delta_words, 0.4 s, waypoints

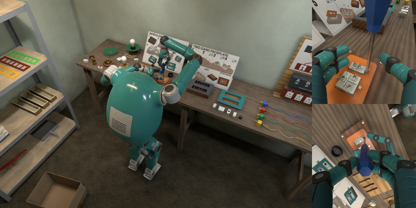R 62 1133 1494, 0 100 2, -84 1 -55, 15, tips 0 -17 145, 12 14 146, -12 15 146. L 54 1258 1505, 93 34 -10, -11 1 -99, 50, tips 0 34 145, 12 -33 147, -12 -33 147. Base. Camera 2171, 0 73 68, 100 0 0

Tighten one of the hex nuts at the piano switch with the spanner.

R right 1 down 1 near 2 cw 50 tipleft 1 close 15t500512495i500493497m500487495 L right 0 tipnear 1 open 1t500500500i500500500m500500500 B500500500
